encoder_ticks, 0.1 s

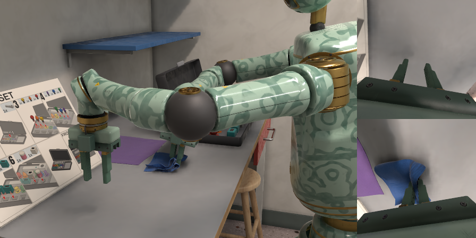R joints 92 6 -94 90 -144 102 -36, 502 38 15, 18 0 -98, -98 -1 -18, 10. L joints 96 50 -82 80 122 -113 -24, 589 352 91, -1 1 -100, -100 0 1, 41. Torso joints 218. Base. Camera 136 1093 469, 31 -91 -27, -95 -31 -1
3096,2116,979,3074,413,3205,1642,10,3145,2621,1119,2955,3433,759,1774,41,218,0,0,2048

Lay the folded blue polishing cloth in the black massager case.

3092,2116,977,3071,409,3200,1642,6,3145,2619,1119,2952,3433,759,1772,41,218,0,0,2048
